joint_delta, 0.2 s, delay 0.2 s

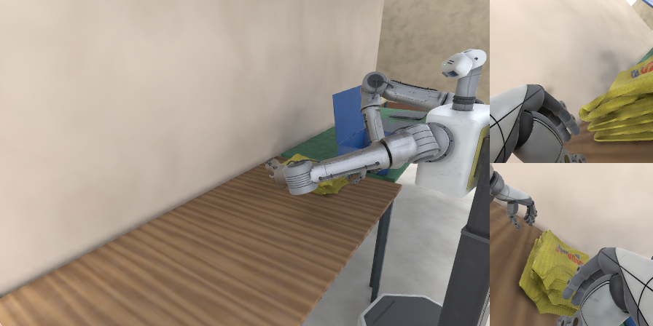R joints 115 2 -116 124 -129 94 -18, 441 13 102, 37 -4 -93, 92 -8 37, 22, tips 15 32 134, 25 69 135, 7 70 135, -12 70 132. L joints 50 57 -62 82 -165 -1 -120, 761 202 62, 52 -36 -77, -64 43 -64, 26, tips 15 -30 134, 25 -72 135, 6 -72 135, -12 -72 132. Torso joints 716. Base. Camera -309 1283 741, 72 -59 -36, -64 -77 -2

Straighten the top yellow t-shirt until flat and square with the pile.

R500500500500500500500499t500500500i500500500m500501500r500499500 L461474546459501447452500t500501500i500499500m500500500r500500501 B500500500
